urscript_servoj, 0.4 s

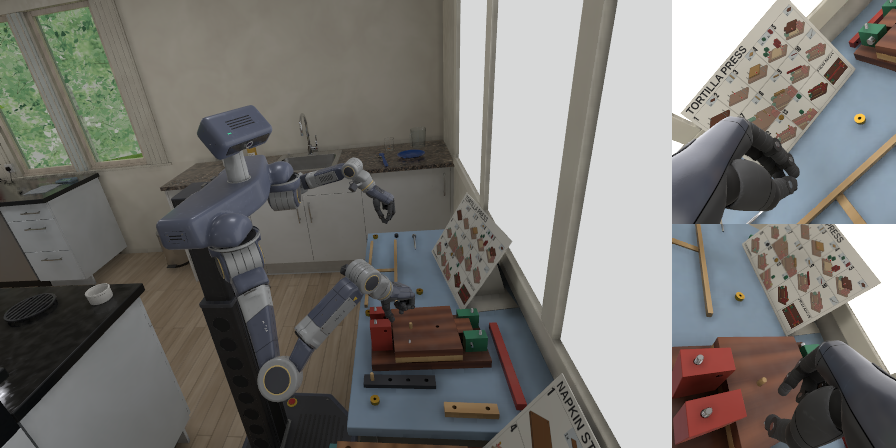R joints 51 45 -69 110 56 -80 -10, 457 -109 168, 3 3 -100, 64 77 4, 13, tips 15 27 125, 15 66 125, 6 44 74, -10 40 66, -22 39 59. L joints 95 78 -77 115 79 -70 8, 415 361 243, 0 0 -100, -98 17 0, 0, tips 15 -44 124, 24 -53 125, 6 -51 126, -10 -41 61, -22 -40 55. Torso joints 661. Base. Camera 502 -967 887, -19 88 -43, 98 14 -13
servoj([0.8955, 0.7914, -1.2001, 1.9164, 0.9767, -1.3925, -0.1782]) # right
rq_move(222) # right
set_thumb([0.015, 0.027, 0.125]) # right
set_index([0.015, 0.066, 0.125]) # right
set_middle([0.006, 0.044, 0.074]) # right
set_ring([-0.010, 0.040, 0.066]) # right
set_little([-0.022, 0.039, 0.059]) # right
servoj([1.6596, 1.3583, -1.3503, 2.0024, 1.3816, -1.2148, 0.1331]) # left
rq_move(255) # left
set_thumb([0.015, -0.044, 0.124]) # left
set_index([0.024, -0.053, 0.125]) # left
set_middle([0.006, -0.051, 0.126]) # left
set_ring([-0.010, -0.041, 0.061]) # left
set_little([-0.022, -0.040, 0.055]) # left
set_torso([0.661])
set_base([0.000, 0.000, 0.0000])

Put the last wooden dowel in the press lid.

servoj([1.2816, 0.6607, -1.3438, 1.9661, 1.0931, -1.4638, -0.5608]) # right
rq_move(221) # right
set_thumb([0.015, 0.028, 0.125]) # right
set_middle([0.006, 0.043, 0.074]) # right
set_little([-0.021, 0.039, 0.059]) # right
servoj([1.6580, 1.3571, -1.3529, 2.0013, 1.3782, -1.2133, 0.1338]) # left
set_thumb([0.015, -0.047, 0.123]) # left
set_index([0.023, -0.052, 0.125]) # left
set_middle([0.006, -0.048, 0.125]) # left
set_little([-0.021, -0.041, 0.055]) # left
set_base([0.000, 0.000, -0.0001])
